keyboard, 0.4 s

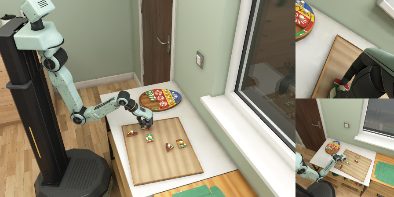R -35 1236 1359, 0 100 0, 100 0 1, 6, tips 20 39 149, 21 74 150, 8 52 89, -13 48 80. Base. Camera 2025, -1 60 80, 100 2 0

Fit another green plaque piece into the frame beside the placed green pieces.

> x6 thumb 0 3 0 index 0 -3 -1
